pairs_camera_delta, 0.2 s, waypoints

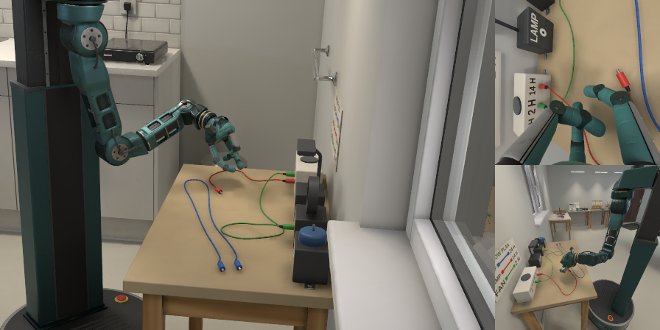R -29 -1 1957, 50 86 -13, -62 46 64, 30, tips 0 29 106, 18 10 152, -17 10 153. Base. Camera 1487, 5 -94 -33

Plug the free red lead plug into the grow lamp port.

position x=-42 y=+2 z=+4 rotation rx=-0.7 ry=+8.8 rz=+3.6 grip=-1 thumb thumb_x=+0 thumb_y=+0 thumb_z=+0 index index_x=+0 index_y=+0 index_z=+0 middle middle_x=+0 middle_y=+0 middle_z=+0 | base forward=+0 left=+0 turn_left=+0.0
